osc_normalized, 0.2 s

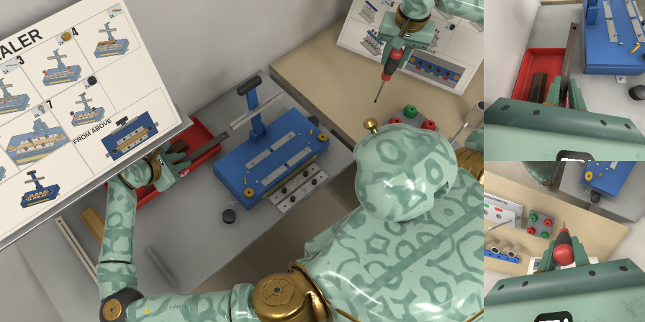R 410 -316 285, 0 0 -100, 78 63 -1, 29. L 557 202 80, 18 -74 -65, -97 -3 -24, 17. Base. Camera 1 392 1096, 41 -27 -87, -55 -83 1

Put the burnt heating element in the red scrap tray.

[0.000, 0.000, 0.000, 0.000, 0.000, 0.000, 0.99, 0.018, 0.014, -0.013, 0.020, 0.046, 0.020, 1.00, 0.000, 0.000, 0.000]
